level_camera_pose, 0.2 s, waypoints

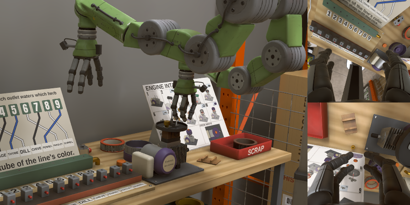R 139 465 1931, -1 100 1, -55 0 -84, 24, tips 18 -20 147, 18 20 147, -18 20 146, -18 -20 146. L -202 303 1613, 0 100 0, 31 0 95, 126, tips 18 74 147, 18 -74 147, -18 -74 147, -18 74 147. Base. Camera 635, 1 21 98, 100 -5 0
R535616733499600501445500416024t500500500i500500500m500500500r500500500 L449576653500600500531500595126t500500500i500500500m500500500r500500500 B500500500

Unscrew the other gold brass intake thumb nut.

R528605727500600500456500410025
